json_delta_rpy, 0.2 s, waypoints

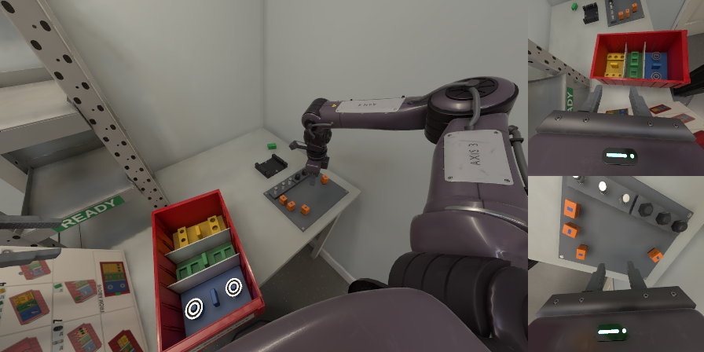R 498 -423 129, -4 -14 -99, 65 -75 8, 39. L 423 259 336, 22 -60 -77, -97 -7 -23, 50. Base. Head -24 45. Camera 129 -33 645, 64 -29 -71, -41 -91 0

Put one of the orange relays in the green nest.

{"right": {"position": {"x": 23.2, "y": -55.8, "z": -12.9}, "rotation": {"roll": -0.9, "pitch": 2.4, "yaw": 14.0}}, "left": {"position": {"x": 0.0, "y": -0.2, "z": 0.0}, "rotation": {"roll": 0.1, "pitch": 0.0, "yaw": 0.0}}, "base": {"forward": -0.1, "left": -0.1, "turn_left": 0.0}, "head": {"pan": 0.1, "tilt": 0.0}}
